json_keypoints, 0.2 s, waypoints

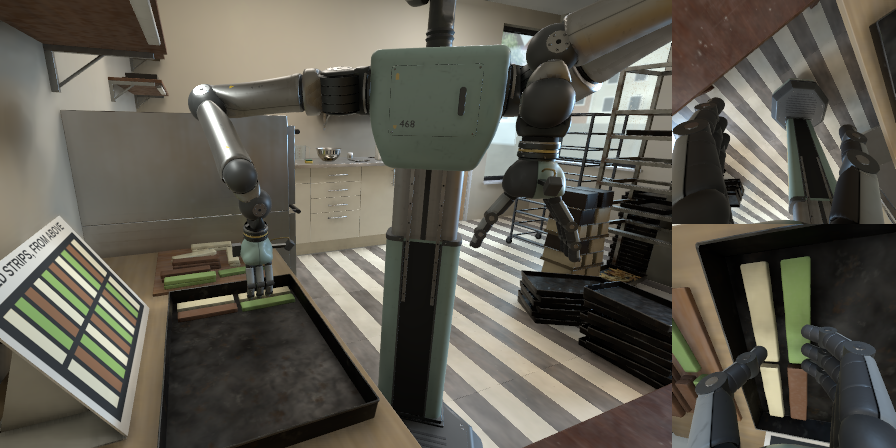R 246 -409 58, -15 -11 -98, 77 61 -19, 39, tips 0 -29 145, 23 28 147, 0 28 146, -23 28 146. L 361 175 275, 0 0 -100, 0 -100 0, 126, tips 0 76 145, 23 -74 147, 0 -74 147, -23 -74 147. Base. Camera 1014 14 472, -93 -25 -27, -27 96 2
{"right": {"points": [263.8, -395.5, 175.8, 223.0, -426.7, 63.4, 268.3, -390.7, 52.4], "thumb": [0.0, -28.7, 144.5], "index": [23.0, 28.2, 146.8], "middle": [0.0, 27.9, 146.4], "ring": [-23.0, 27.6, 146.5]}, "left": {"points": [361.6, 174.4, 395.5, 361.2, 101.5, 275.4, 361.2, 247.6, 275.6], "thumb": [0.0, 75.7, 144.9], "index": [23.0, -74.0, 146.6], "middle": [0.0, -74.0, 146.6], "ring": [-23.0, -74.0, 146.6]}, "base": [0.0, 0.0, 0.000]}

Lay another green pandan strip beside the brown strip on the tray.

{"right": {"points": [250.6, -446.6, 189.5, 212.6, -474.8, 75.1, 259.8, -437.6, 66.4], "thumb": [0.0, -30.0, 144.5], "index": [23.0, 29.1, 146.7], "middle": [0.0, 28.9, 146.4], "ring": [-23.0, 28.5, 146.4]}, "left": {"points": [360.3, 173.6, 396.1, 359.9, 100.7, 276.0, 360.0, 246.8, 276.2]}, "base": [-0.2, -0.1, 0.000]}
